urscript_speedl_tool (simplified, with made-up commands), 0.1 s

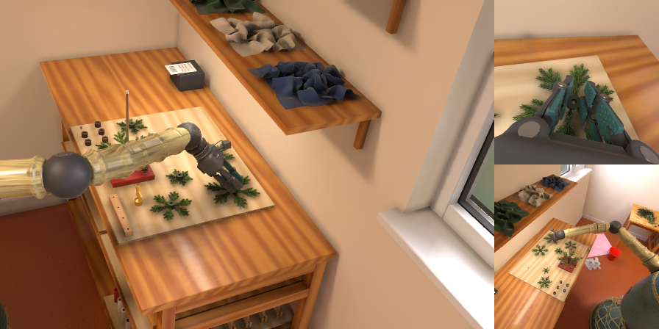R 100 1215 1478, 71 71 -4, -6 0 -100, 22. Camera 2084, 7 61 79, 99 -12 0

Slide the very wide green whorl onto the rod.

speedl(in_tool([0.123, 0.001, -0.139, 0.00, 0.00, 0.00]), a=5)
rq_move(255)
